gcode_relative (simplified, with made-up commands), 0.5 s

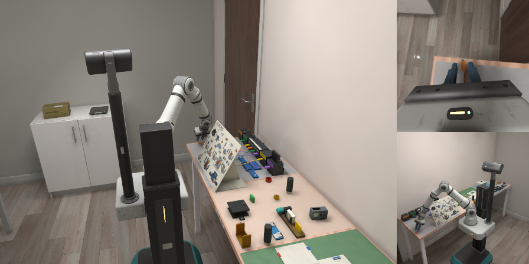R 558 -342 42, 55 10 -83, 18 -98 0, 26. Base. Camera -1306 59 900, 90 -19 -39, -22 -98 -3

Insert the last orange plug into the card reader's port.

G91 G1 X2.3 Y1.0 Z-23.7
